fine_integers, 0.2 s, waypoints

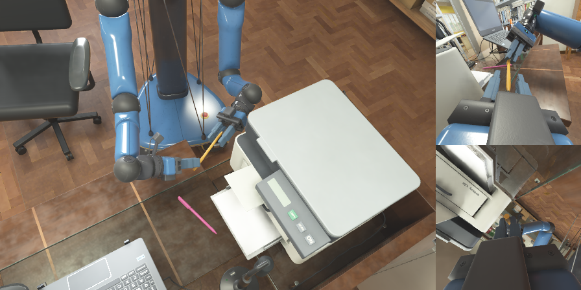R 654 -35 83, -13 90 -41, -54 -41 -74, 10. L 585 54 84, 68 -73 -9, -70 -60 -40, 36. Camera 1143 -147 1077, -47 17 -87, 23 97 7
65351,-3482,8338,-19705,4891,4926,1039,58525,5412,8403,17380,-12296,19118,3571

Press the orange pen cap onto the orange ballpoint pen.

68260,-6914,7923,-19692,5407,4992,0,58538,5416,8393,17381,-12300,19115,3571
